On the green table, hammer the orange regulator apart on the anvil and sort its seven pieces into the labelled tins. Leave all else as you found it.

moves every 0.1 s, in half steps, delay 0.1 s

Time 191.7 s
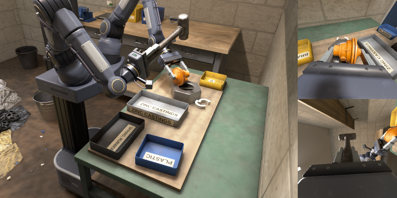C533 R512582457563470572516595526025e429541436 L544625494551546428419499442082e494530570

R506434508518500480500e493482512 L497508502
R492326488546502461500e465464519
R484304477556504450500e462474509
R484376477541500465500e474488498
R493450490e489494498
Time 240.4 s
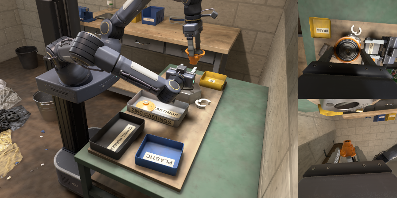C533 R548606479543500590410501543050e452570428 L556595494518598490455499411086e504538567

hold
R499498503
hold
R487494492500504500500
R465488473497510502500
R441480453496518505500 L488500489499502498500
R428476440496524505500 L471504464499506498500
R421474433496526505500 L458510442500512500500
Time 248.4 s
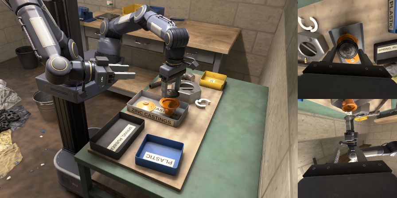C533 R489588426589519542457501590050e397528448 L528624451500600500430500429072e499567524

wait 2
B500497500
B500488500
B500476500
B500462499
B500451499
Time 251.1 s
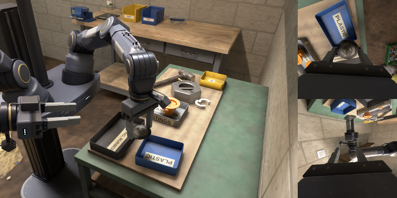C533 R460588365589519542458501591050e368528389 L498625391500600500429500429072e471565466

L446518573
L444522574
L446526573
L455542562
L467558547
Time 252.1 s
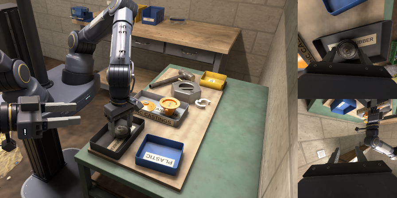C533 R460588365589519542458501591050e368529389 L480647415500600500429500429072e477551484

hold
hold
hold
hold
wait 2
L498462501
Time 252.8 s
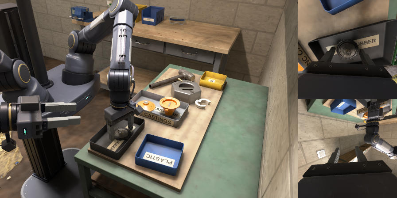C533 R460588365589519542458501591050e368529389 L480650415500600500429500429080e477552483

L503426505500498500460
L523408516499492498460
L550420531499484498460
L578452546499474496500
L596482556498468494460e520494544
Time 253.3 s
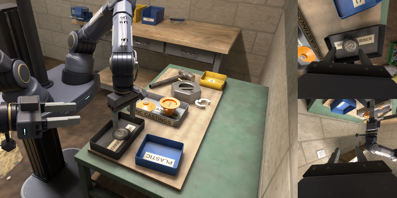C533 R460588365589519542458501591050e368529389 L485634418501600500433500425064e475545490

L604498560498464494500
L605500559498464494500
L604498560498464494500
L603500558498466494500
L605498562498464494500
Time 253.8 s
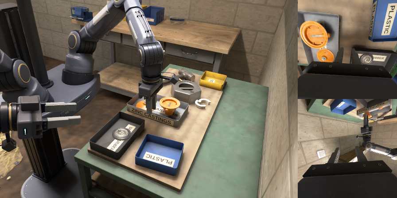C533 R460588365589519542458501591050e368529388 L511632432506600499459502409024e480544500

L605500562500464493500
L601498560500466493500
L604500560498466494500
L604500560497464492500
L602500561497464492500e530536511
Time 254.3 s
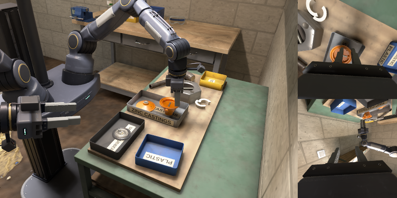C533 R460588365589519541458501591050e368529388 L538632447511599501489502401024e485548504

L602498561498464494500
L598498559498466494500
L585498551498472494500
L565498538499478496500
L540498523499486496500
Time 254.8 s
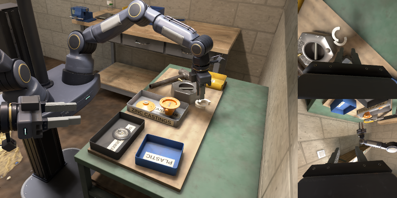C533 R460588366589519541458501591050e368529389 L563632461515599503520500402024e493559505

L517500510
hold
hold
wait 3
L497498499
hold
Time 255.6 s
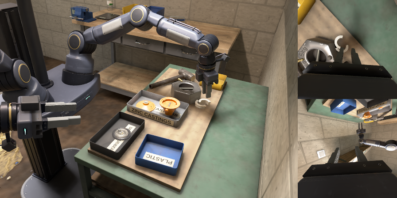C533 R460588366589519542458501591050e368529389 L569632464517598504526500403024e494562505

hold
hold
L494524502500514500500
L490550500500526500500
L489562502501526502500
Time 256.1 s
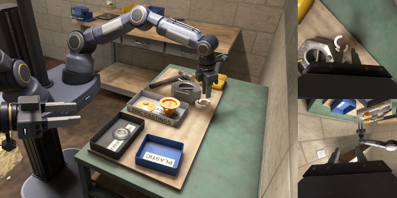C533 R460588366589519542458501591050e368529389 L569634463517598504523500403024e494562505

L493556500500516500500
L497552502
L497546502
L498528501
hold
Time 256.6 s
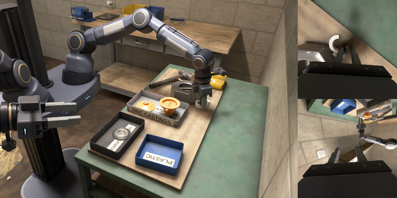C533 R460588366589519542458501591050e368529389 L568648463517599502510500400024e497566506

hold
L499498503500500500495
hold
hold
hold
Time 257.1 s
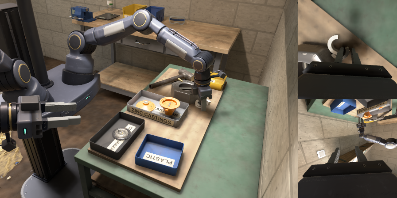C533 R460588366589519542458501591050e368529389 L568650463517599502510500400024e497567506

hold
L498498501500500500495
hold
L497498502500500500496
hold
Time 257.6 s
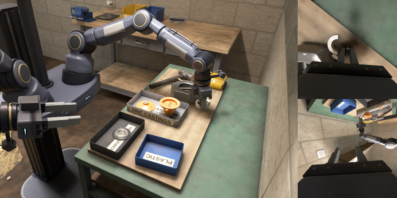C533 R460588366589519542458501591050e368529389 L568650463517599502510500400014e497567506

L498498501500500500497
hold
L498498501500500500497
hold
hold
hold
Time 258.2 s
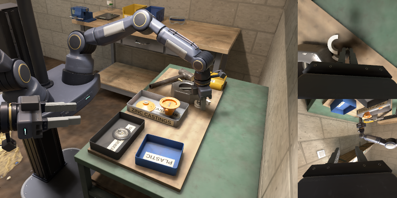C533 R460588366589519542458501591050e368529389 L567650463517599502510501400011e497567506

L499466503
L497432499
L488408486499500498500
L477410470497500499500
L460438445496500498500e479470487
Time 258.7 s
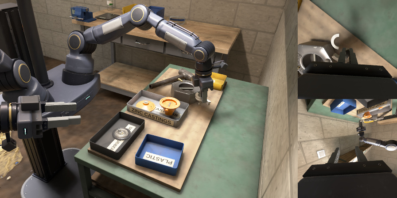C533 R460588366589519542458501591050e368529389 L566636462517598502510500401011e495562506

L446472423495500496500
L437492410495500496500
L437496410495500496500
L437500410493500497500
L437500410492500496500
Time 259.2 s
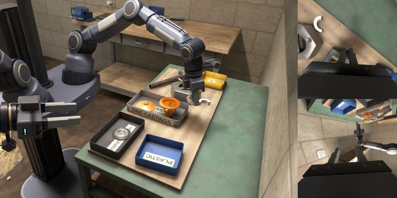C533 R460588365589519542458501591050e368529389 L552630440520598497510495401011e489555499

L438498412492500496500
L437498410495500496500
L438498412495500496500
L435498408493500497500
L438498412492500496500e475512449
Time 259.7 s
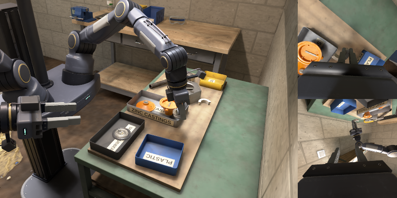C533 R460588365589519541458501591050e368529389 L536630417524597493510490401011e482554487

L435498408492500496500e473518446
L438496412494500495500e471522443
L435498408495502496500
L439508413493502497500
L443522420493500497500
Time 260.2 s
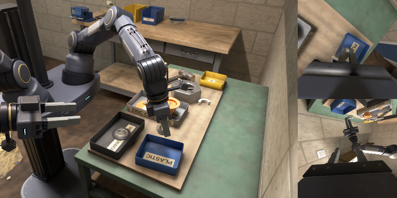C533 R460588365589519541458501591050e368529389 L520630393527595488509485402011e474558473

L462548448
L483568478
L497566499499500498500
L499546503499500498509
L499520503
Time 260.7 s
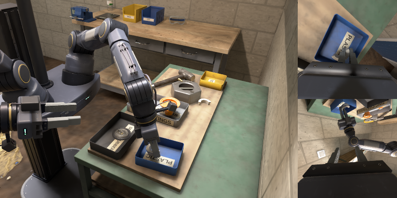C533 R460588365589519542458501591050e368529389 L514644384529595486509482402011e470567463

L498508504
hold
hold
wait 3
L499496503
hold
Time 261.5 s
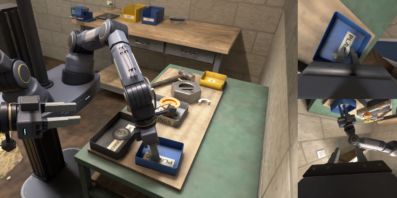C533 R460588365589519542458501591050e368529389 L514646384529595485509482402020e470568463

hold
hold
L501464504
L505432511500502500510
L520424537501504502500
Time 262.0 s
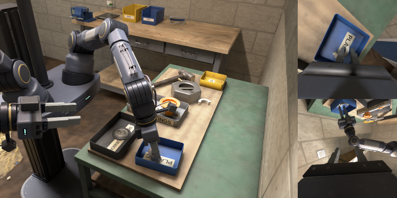C533 R460588365589519542458501591050e368529389 L514641384529595485509482402020e470567463

L538444566504508502500
L551470586504512502500
L557488594506514501500
L560498599507514503500e546480571
L559498598507514503500
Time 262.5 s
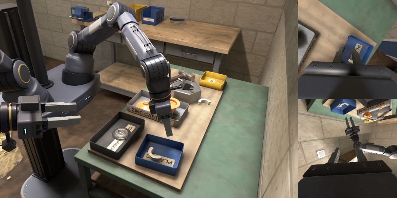C533 R460588366589519542458501591050e368529389 L525632402526595486500486401030e475556477

L560500599507514503500
L559500598506512501500
L560500599506512501500
L559498598507514503500
L560498595505514504500
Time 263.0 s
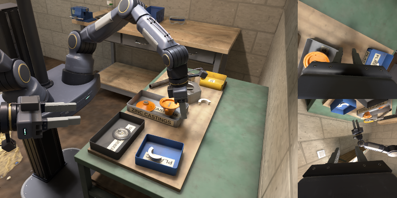C533 R460588365589519542458501591050e368529388 L541632427523597488488491401030e484552494

L562498598505514504500
L560500599506512501500
L560498599506512501500e524516554
L558500596506514501500
L560500599507514503500
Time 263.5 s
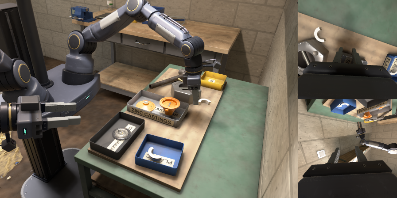C533 R460588365589519542458501591050e368529388 L557632451519598490477495403030e490554508

L559500598507514503500
L558500596507512503500
L550500584506512501500
L539498565503510501500
L522498536
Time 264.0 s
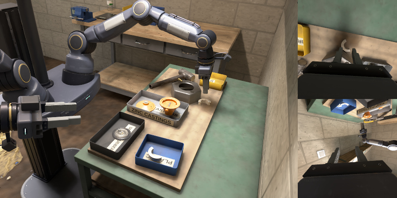C533 R460588366589519542458501591050e368529389 L571632474516598493465499406030e495560518

L508500516
L499498503502500499500
hold
hold
hold
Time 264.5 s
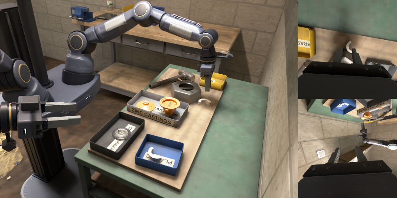C533 R460588366589519542458501591050e368529389 L573632477516598494464500407030e496562519

hold
L498500501
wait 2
L499528498500508500500
L501554497498516501500
L499564498
L500554500500506500500
L498548501
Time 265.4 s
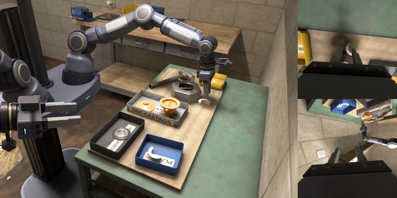C533 R460588366589519541458501591050e368529389 L574641476515599492458499409030e498566519

L498544501
L498526501
L498510501
hold
L498498501499500498495
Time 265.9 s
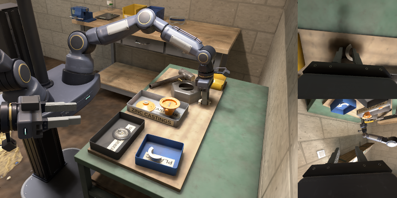C533 R460588366589519542458501591050e368529389 L574650476515599493457500410030e500569519

hold
L498498501500500500500
hold
L498498501
L498498501500500500495
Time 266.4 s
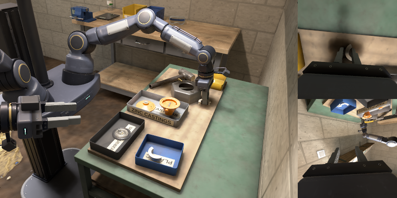C533 R460588366589519542458501591050e368529389 L574650476515599492457500410025e500569519

hold
L498498501500500500495
hold
L497498502500500500495
hold
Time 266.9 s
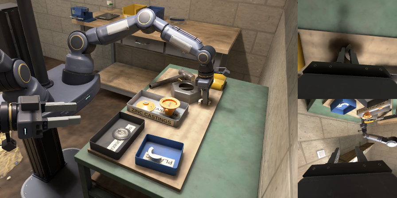C533 R460588366589519542458501591050e368529389 L574650476515599492457500410014e500569519

hold
L498502501500500500497
L498502501500500500497
L498502501500500500497
L498502501500500500497
L498502501500500500497
L498496501499500498497
L498466501499500498497
L496432498500502500497
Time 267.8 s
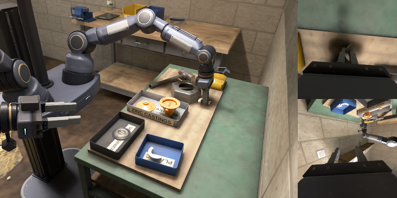C533 R460588366589519542458501591050e368529389 L574649476515599492457499410012e500569519

L488412482499506498497e486468497
L476416461498510497497e484464491
L461444432498516497497e483470482
L450474408498522494497e486478473
L446496399498526494497
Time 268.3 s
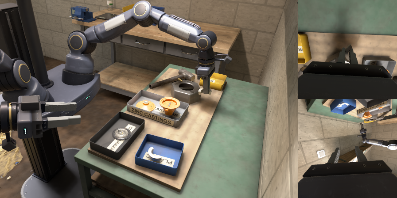C533 R460588366589519541458501591050e368529389 L570632469516598490451499413012e496561518

L445498402497526495497
L443498398494526495497
L443498398494526495497
L443498398496526493497
L445498397496526493497
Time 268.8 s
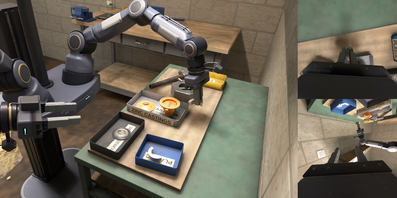C533 R460588366589519542458501591050e368529389 L556631442518597483432500426012e493558509

L444498400496526493497
L444498400496526493497
L445498402496526493497
L443498398497526495497
L444498400497524495497e487528439
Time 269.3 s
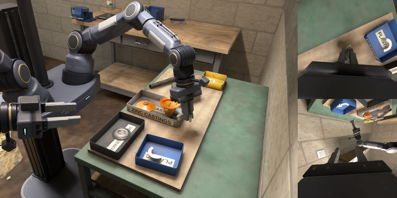C533 R460588365589519541458501591050e368529389 L542631416519595475417502444012e489559495

L443498398496526493497
L446506403496526493497
L449516411494524495497
L465546442495516496497
L483570471498508497497
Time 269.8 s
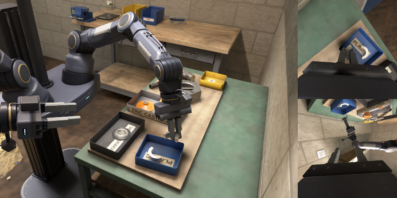C533 R460588365589519541458501591050e368528389 L528633390517593469407505463012e485566479

L497568495500500500497
L498548501500500500510
L501520504500500500509
L498506504
hold
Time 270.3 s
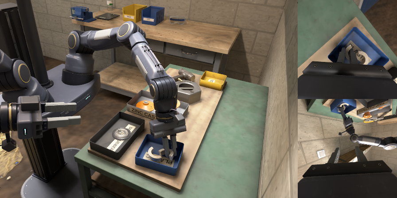C533 R460588365589519542458501591050e368528389 L526646386517593468406506467020e485573475

hold
hold
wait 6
L499466506
L500432510500500500509
L505414533500498500500
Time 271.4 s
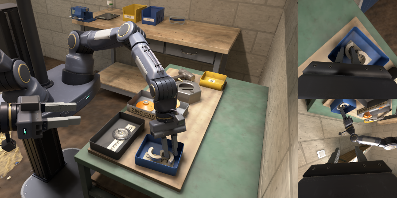C533 R460588365589519542458501591050e368528389 L526645386517593468406505467021e485572476

L508428562501496502500
L515450589502494503500e517446575
L515472604503492505500e520454583
L518486611505492504500
L518486611505492504500
